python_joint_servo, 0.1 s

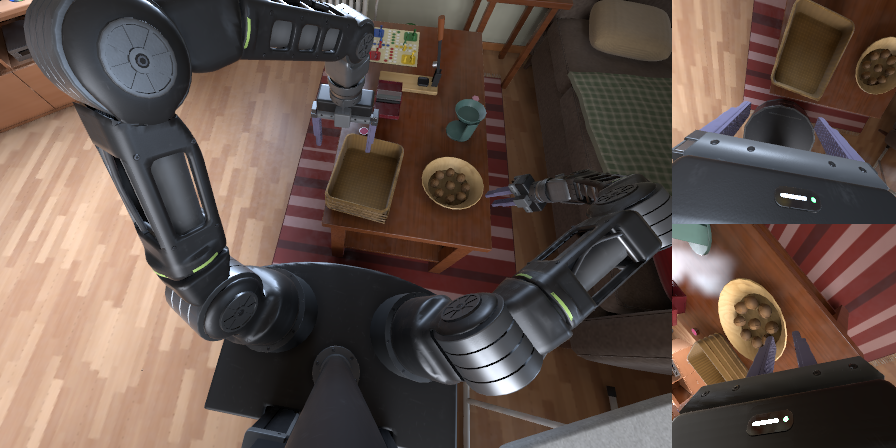R joints 42 64 -1 62 19 48 -25, 544 -445 585, 26 40 -88, -45 -75 -48, 30. L joints -22 25 0 104 -21 61 34, 454 65 878, 0 0 -100, 0 -100 0, 110. Torso joints 452. Camera 2 8 1439, 39 6 -92, 17 -99 0
right.servo_j([0.739, 1.110, -0.014, 1.090, 0.326, 0.833, -0.443])
right.gripper.move(0.030)
left.servo_j([-0.390, 0.444, -0.002, 1.820, -0.365, 1.057, 0.600])
left.gripper.move(0.110)
torso.move(0.452)

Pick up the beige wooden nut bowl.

right.servo_j([0.776, 1.167, 0.018, 1.041, 0.371, 0.834, -0.442])
left.servo_j([-0.390, 0.445, -0.002, 1.819, -0.365, 1.058, 0.599])
